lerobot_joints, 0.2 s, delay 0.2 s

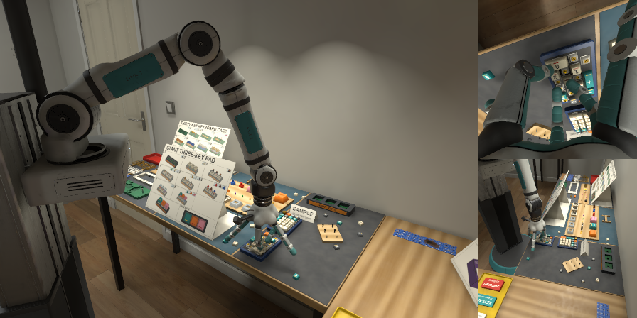R joints 3 58 102 1 20 -57, 554 -25 52, 0 0 -100, 60 80 0, 28, tips 0 -22 147, 111 -36 131, 14 18 147, -13 17 146, -111 -36 131. Torso joints 872. Base. Camera 255 -787 644, 26 90 -34, 96 -29 -2
{"j1.pos": 3.1, "j2.pos": 57.9, "j3.pos": 102.4, "j4.pos": 0.8, "j5.pos": 19.6, "j6.pos": -56.7, "grip.pos": 18, "thumb_x.pos": 0.0, "thumb_y.pos": -22.4, "thumb_z.pos": 146.7, "index_x.pos": 110.6, "index_y.pos": -35.8, "index_z.pos": 131.3, "middle_x.pos": 13.6, "middle_y.pos": 18.3, "middle_z.pos": 146.8, "ring_x.pos": -12.8, "ring_y.pos": 17.2, "ring_z.pos": 146.4, "little_x.pos": -111.2, "little_y.pos": -35.9, "little_z.pos": 130.7, "t1.pos": 871.8, "forward.pos": 0.0, "left.pos": 0.0, "turn_left.pos": 0.0}

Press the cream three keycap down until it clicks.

{"j1.pos": 3.7, "j2.pos": 57.3, "j3.pos": 103.0, "j4.pos": 11.4, "j5.pos": 18.0, "j6.pos": -67.3, "grip.pos": 27, "thumb_x.pos": 0.0, "thumb_y.pos": -31.1, "thumb_z.pos": 146.7, "index_x.pos": 113.1, "index_y.pos": -36.8, "index_z.pos": 128.7, "middle_x.pos": 18.3, "middle_y.pos": 25.4, "middle_z.pos": 146.8, "ring_x.pos": -17.9, "ring_y.pos": 24.9, "ring_z.pos": 146.4, "little_x.pos": -113.0, "little_y.pos": -36.4, "little_z.pos": 128.7, "t1.pos": 871.8, "forward.pos": 0.1, "left.pos": 0.2, "turn_left.pos": 0.0}
